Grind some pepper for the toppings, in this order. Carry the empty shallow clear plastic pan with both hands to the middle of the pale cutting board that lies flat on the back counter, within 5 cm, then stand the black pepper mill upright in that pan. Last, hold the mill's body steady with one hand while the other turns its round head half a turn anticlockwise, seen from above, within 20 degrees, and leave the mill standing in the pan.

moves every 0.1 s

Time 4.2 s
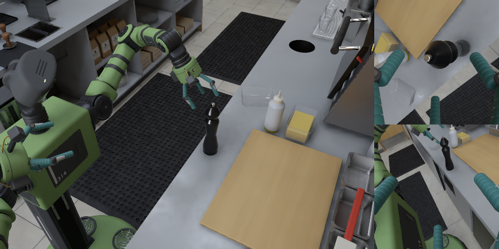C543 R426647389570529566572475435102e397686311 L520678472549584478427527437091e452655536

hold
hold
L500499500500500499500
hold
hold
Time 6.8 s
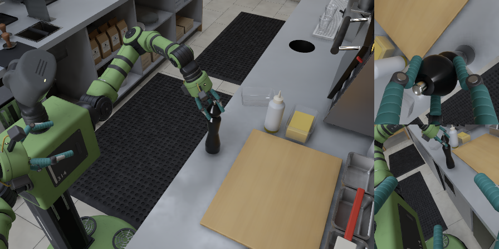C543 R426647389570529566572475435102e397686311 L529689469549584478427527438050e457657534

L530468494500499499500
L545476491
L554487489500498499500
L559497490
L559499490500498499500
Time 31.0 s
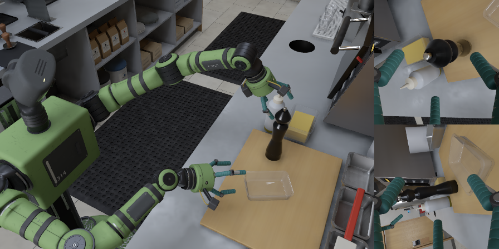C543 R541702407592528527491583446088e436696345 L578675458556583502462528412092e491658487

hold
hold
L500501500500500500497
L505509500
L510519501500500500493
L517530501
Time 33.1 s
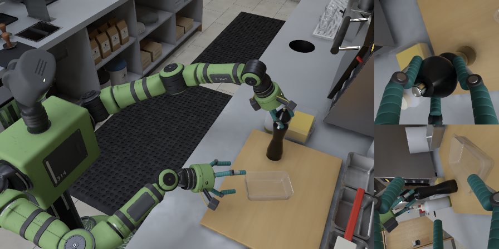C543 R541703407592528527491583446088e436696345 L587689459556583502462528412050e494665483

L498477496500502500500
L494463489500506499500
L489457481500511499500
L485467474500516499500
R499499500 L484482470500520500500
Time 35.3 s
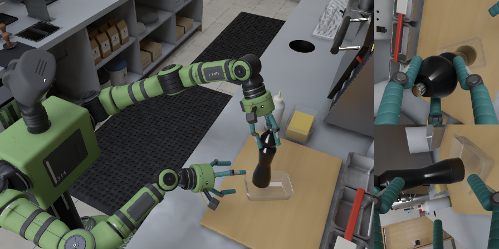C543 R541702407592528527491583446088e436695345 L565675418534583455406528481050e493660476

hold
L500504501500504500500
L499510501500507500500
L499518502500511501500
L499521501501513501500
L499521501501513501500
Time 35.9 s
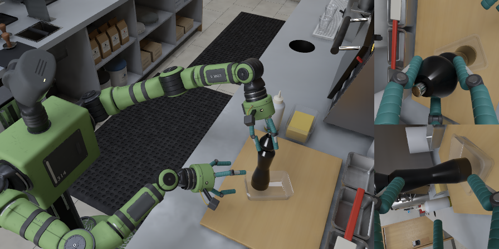C543 R541702407592528527491583446088e436695345 L565679418529583452404527490050e494663476

L499518499501511500500
L499514499500509500500
L500511500500507500500
hold
L500502500501502500500
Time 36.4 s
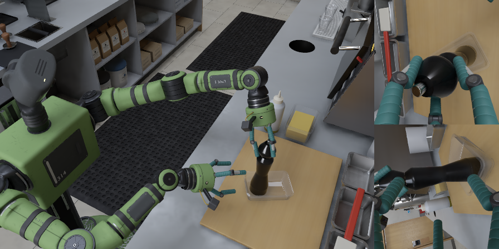C543 R541702407592528527491583446088e436695345 L565688418520584449404527506050e495667475

hold
hold
hold
L499499500
hold
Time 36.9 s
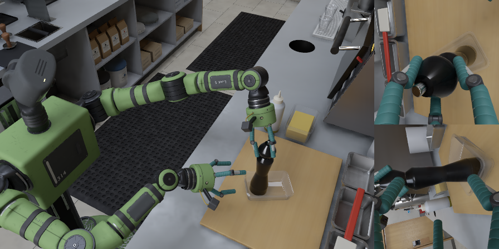C543 R541702407592528527491583446088e436695345 L565688418520584450404527507050e495666474

L499500500
L499503500
L499505501
L500506501
L500499500
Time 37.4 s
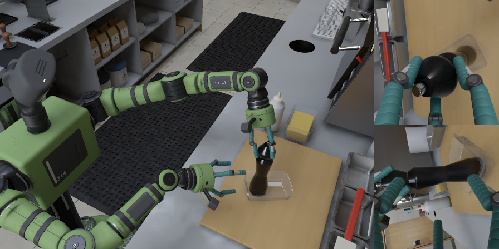C543 R540702407592528527491583446088e436695345 L565689418520584450404527507050e495667476

L500499500
hold
hold
hold
hold
R501500501
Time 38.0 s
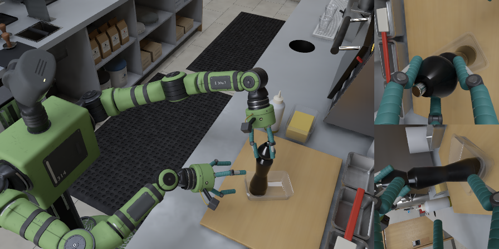C543 R541702407592528527491583446088e436696345 L565689418520584450404527507050e495667475

R507504503500500499500
R515509506501500498500 L500499500
R527516510501500497500
R535520513501500496500
R540520515501500495500
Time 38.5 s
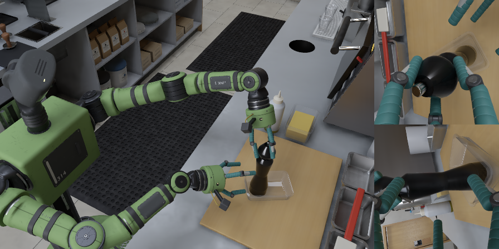C543 R551708410593524527494584447088e440699353 L565689418520584450404527507050e495667475

R539518515501500496497
R535513513
R529509510
R518503505
Re503500518
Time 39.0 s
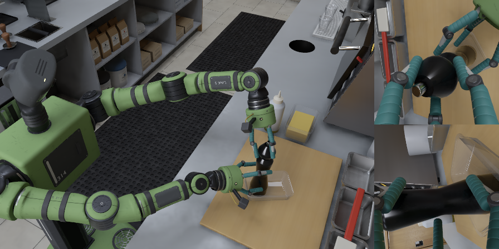C543 R564713415594521528497585447085e445698374 L565689418520584450404527507050e495667475

hold
R500500499e499512505
Re498512506
hold
Re498511506 L500499501499500500500
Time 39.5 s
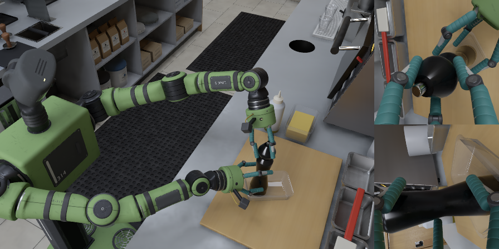C543 R565713415594521528496585447085e445702377 L565689418520584450404527507050e495667475

R500502506500499500493
R502506512e502491513
R506503506500500500500e504475513
R506498499500501499500e504477508
R504496496
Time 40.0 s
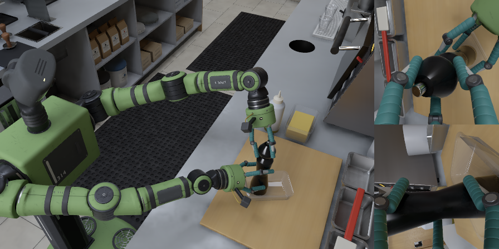C543 R566714417594521528497585447078e445697381 L565689418521584450404527507050e495667475

hold
R500499499500500500460 L499499499
R500499500500500500460
R500499501500500500460
R499499501501500500490
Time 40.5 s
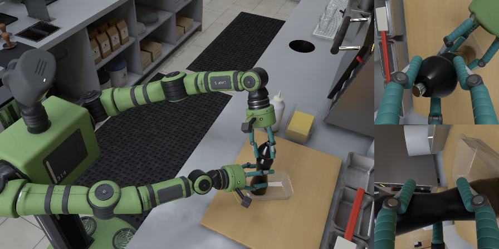C543 R567714416594521527497584446061e446696382 L565689418520585451404527507050e495667475

R499499500501500500490
R499499500502500500490
R500499500
hold
hold
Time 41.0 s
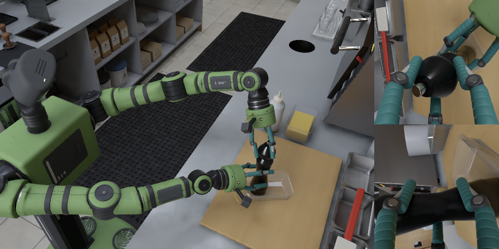C543 R566714416594521527497584446061e446696382 L565689418520585451404527507050e495667475

hold
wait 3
L500499500498494501500
L499499500498488501500
L499499500498482500500
L499499500498479500500
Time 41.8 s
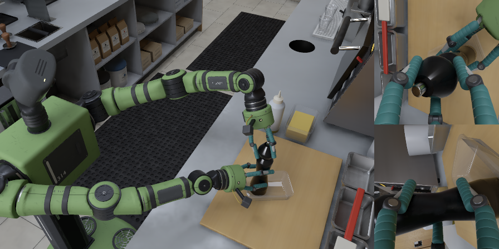C543 R566713416594520528498584446061e446696381 L565689418528584454404527492050e495667479

L500499500498478500500
R499499500501501501500 L500499500498478501500
L500499500498478501500
L499500500498477500500
R500500500 L499500500498477500500
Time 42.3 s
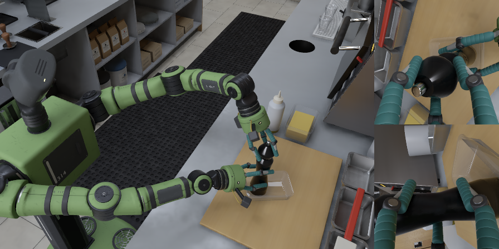C543 R566713416594520527497584446061e446697381 L565689418542584467413527459050e495667483

L499499500498477500500
L499499500498478500500
L499499499499478500500
L499499499499478500500
L499499499499477500500
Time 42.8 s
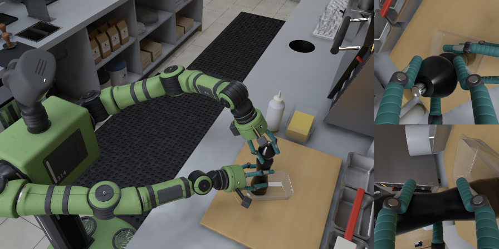C543 R567713416594520527498584447061e446697382 L565689418552584483433528432050e494664480

L499499500498477500500
L498499500498477500500
L498499500498478500500
L498499499499478500500
L498499499499478500500
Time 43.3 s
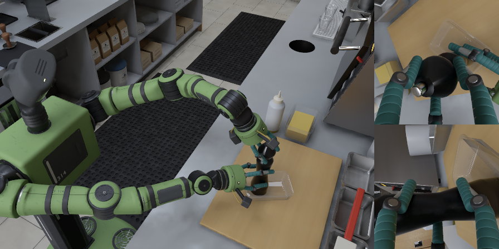C543 R567713416594519527498584447061e446697382 L565689419554584502461528412050e493662471

L498499499499477500500
L498499499499477500500
L498499499499478500500
L498499499499481500500
L498500499499485500500
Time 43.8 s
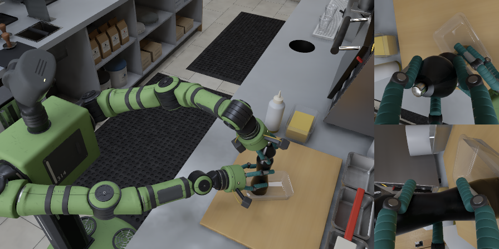C543 R567713416594519528498585447061e446697382 L565688419551584520492527404050e491661458

L498500499499491500500
hold
hold
hold
L499499500500500500500
hold
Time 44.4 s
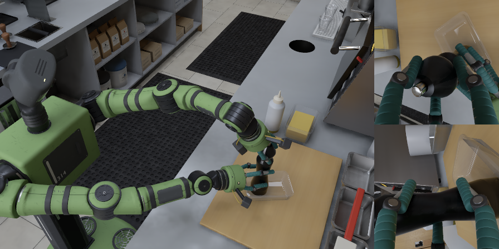C543 R567713416594519528498585447061e446697382 L565689419550584522497527404050e490661454

hold
hold
L499499500
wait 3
L499500500500500500518
L499500499
L499500499499500500500
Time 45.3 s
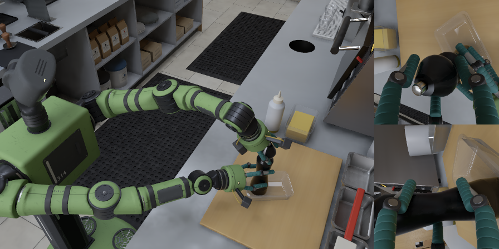C543 R567713416594520527497585447061e446696382 L565688419550584522497528404063e490661454

hold
hold
L500500500
L499500500500501500500
L499500500500506500500
